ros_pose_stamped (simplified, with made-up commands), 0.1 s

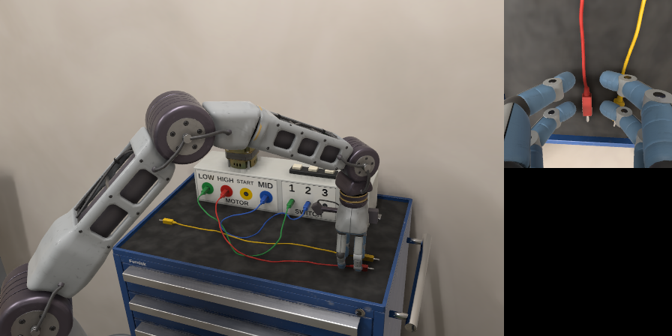R 738 -475 27, -1 0 -100, 99 12 -1, 25, tips 19 -20 146, 18 21 147, -18 21 146, -18 -22 146. Camera -199 -690 737, 81 39 -44, 40 -91 -6
pose: {position: {x: 0.7384, y: -0.4754, z: 0.0266}, orientation: {x: -0.664, y: -0.748, z: 0.001, w: 0.003}}
gripper: {position: 0.0249}
thumb: {thumb_x: 0.0187, thumb_y: -0.0204, thumb_z: 0.1465}
index: {index_x: 0.0184, index_y: 0.0205, index_z: 0.1467}
middle: {middle_x: -0.0184, middle_y: 0.0212, middle_z: 0.1465}
ring: {ring_x: -0.0184, ring_y: -0.0222, ring_z: 0.1462}

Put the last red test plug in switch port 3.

pose: {position: {x: 0.7384, y: -0.4754, z: 0.0176}, orientation: {x: -0.664, y: -0.748, z: 0.001, w: 0.003}}
gripper: {position: 0.0158}
thumb: {thumb_x: 0.0187, thumb_y: -0.0154, thumb_z: 0.1465}
index: {index_x: 0.0184, index_y: 0.0155, index_z: 0.1467}
middle: {middle_x: -0.0184, middle_y: 0.0162, middle_z: 0.1465}
ring: {ring_x: -0.0184, ring_y: -0.0182, ring_z: 0.1462}
